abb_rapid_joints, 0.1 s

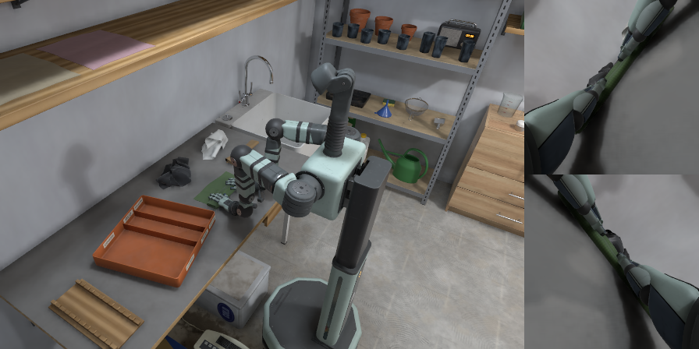R joints 96 -16 11 102 27 68 19, 511 -68 816, 43 8 -90, 88 17 44, 23, tips 47 88 62, 22 120 82, 4 126 89, -15 122 82. L joints 97 -16 10 102 19 67 13, 511 66 816, 42 -9 -90, -88 19 -43, 23, tips 47 -88 61, 23 -117 84, 3 -129 85, -14 -121 82. Torso joints 788. Base. Camera -281 1060 2039, 40 -67 -62, -85 -53 3
T_ROB_R: MoveAbsJ [96.1,-15.8,11.4,101.7,26.6,67.8,18.8], vmax, fine, tool0;
T_ROB_R: g_MoveTo 22.6;
T_ROB_R: Set_thumb [46.6,87.9,61.5];
T_ROB_R: Set_index [22.2,120.4,81.6];
T_ROB_R: Set_middle [3.8,125.8,88.7];
T_ROB_R: Set_ring [-14.8,121.7,81.9];
T_ROB_L: MoveAbsJ [97.2,-15.8,9.6,102.2,19.3,67.0,13.3], vmax, fine, tool0;
T_ROB_L: g_MoveTo 22.6;
T_ROB_L: Set_thumb [47.2,-87.8,61.4];
T_ROB_L: Set_index [22.7,-116.9,84.4];
T_ROB_L: Set_middle [3.4,-129.0,85.4];
T_ROB_L: Set_ring [-14.3,-121.2,82.2];
Set_torso [787.6];
Set_base [0.0,0.0,0.0];

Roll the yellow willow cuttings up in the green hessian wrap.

T_ROB_R: MoveAbsJ [96.5,-17.0,9.4,99.9,24.3,65.5,18.5], vmax, fine, tool0;
T_ROB_R: g_MoveTo 24.2;
T_ROB_R: Set_thumb [46.0,87.1,62.2];
T_ROB_R: Set_index [22.0,119.9,81.2];
T_ROB_R: Set_middle [3.7,128.8,85.7];
T_ROB_R: Set_ring [-14.7,121.7,82.0];
T_ROB_L: MoveAbsJ [97.5,-16.7,8.1,100.5,17.6,64.8,13.1], vmax, fine, tool0;
T_ROB_L: g_MoveTo 24.0;
T_ROB_L: Set_thumb [48.2,-86.8,63.4];
T_ROB_L: Set_index [23.5,-117.9,84.0];
T_ROB_L: Set_middle [3.4,-128.4,85.8];
T_ROB_L: Set_ring [-14.2,-121.1,82.3];
Set_base [0.1,-0.1,0.0];
